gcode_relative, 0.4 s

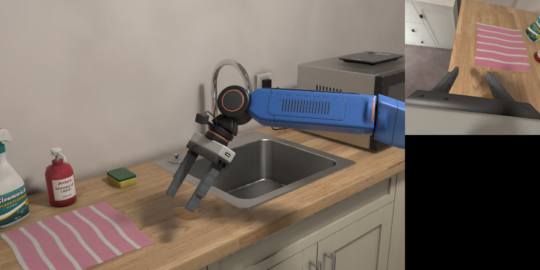R 886 -66 1017, 50 39 -78, 66 -75 4, 84. Camera 685 953 1524, 13 -94 -31, -99 -13 -4

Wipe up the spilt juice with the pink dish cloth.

G91 G1 X93.4 Y6.8 Z9.6 A-1.8 B4.6 C-10.2 S74.0
